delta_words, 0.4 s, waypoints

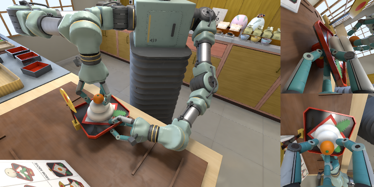R -141 350 395, 0 100 -1, 92 0 39, 53, tips 0 -35 146, 30 18 147, -30 17 147. L -86 440 343, -95 12 30, -12 -99 4, 3, tips 0 13 146, 6 -5 146, -6 -5 146. Base. Camera 515, 3 63 78, 100 -5 0

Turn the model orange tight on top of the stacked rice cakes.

R right 0 open 1i500500500m500500500 L right 0 open 21t500505501i511495501m487495501 B500500500
